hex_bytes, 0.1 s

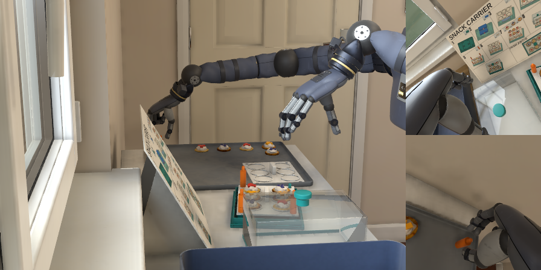R -141 566 2134, -1 100 1, -99 -1 12, 28, tips 15 25 125, 24 68 125, 6 68 125, -10 40 66, -21 39 59. L 225 359 1381, 0 100 0, 97 0 22, 96, tips 15 12 123, 21 -106 124, 4 -106 125, -13 -107 122, -28 -104 102. Base. Camera 1411, 0 26 97, 100 0 0

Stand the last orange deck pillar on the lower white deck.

7FF7FF84D800800800CBA8018258008007C68008007E0800800800800800800800800800800800800800000800800800800800800800800800800800800800800800800800800
